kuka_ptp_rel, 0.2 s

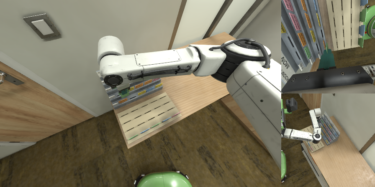R joints 19 77 -95 115 77 -91 -15, 744 257 183, -1 0 -100, -93 -37 1, 1. Torso joints 521. Base. Head -4 62. Camera 506 190 596, 47 -4 -88, -8 -100 0

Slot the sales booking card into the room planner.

PTP_REL {A1 -2.43, A2 1.30, A3 1.72, A4 -9.50, A5 1.67, A6 0.87, A7 -7.19}
GRIP(0.0)
SET_torso({t1 0.8})
